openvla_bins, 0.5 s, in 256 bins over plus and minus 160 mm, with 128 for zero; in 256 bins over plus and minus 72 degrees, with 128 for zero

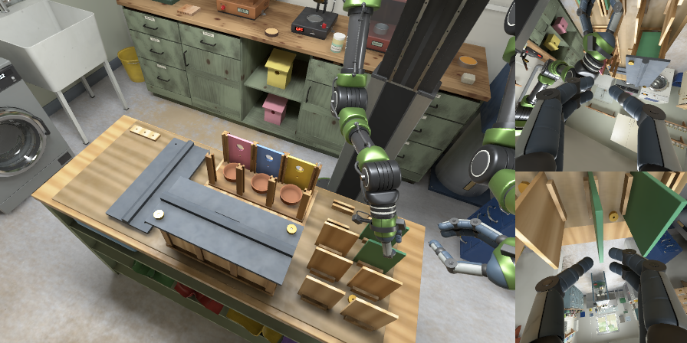R 381 206 802, 47 63 62, 36 -78 52, 22, tips 0 -20 145, 12 19 147, -12 19 147. L 369 133 568, -48 -18 86, -69 67 -25, 21, tips 0 20 146, 12 -18 146, -12 -19 146. Base. Camera 936, 4 -62 -78

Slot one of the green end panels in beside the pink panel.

126 140 150 128 127 129 32 128 131 128 128 125 128 128 125 127 128 128 128 128 128 128 43 128 128 128 128 128 128 128 128 128 128 128 128
